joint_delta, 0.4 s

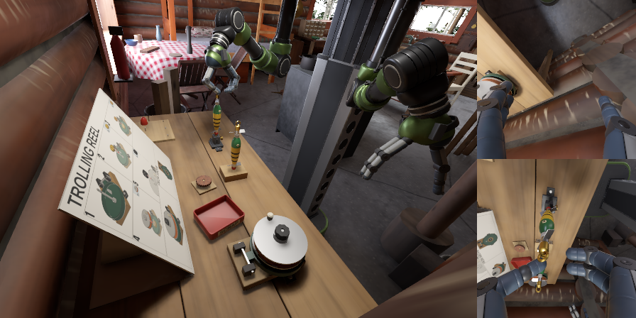R joints -10 -5 129 13 -81 -163, 448 -74 1055, -3 37 -93, -100 -9 0, 26, tips 0 -22 130, 12 21 131, -12 21 131. L joints 35 -11 133 -43 -106 -96, 307 471 1033, 21 17 -96, -66 75 -1, 126, tips 0 75 145, 12 -74 147, -12 -74 147. Torso joints 736. Base. Camera 826 556 1318, -48 -65 -59, -83 54 9

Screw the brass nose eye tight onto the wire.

R535503497524493472501t500501500i500500500m500499500 L499500500500500501500 B500500500
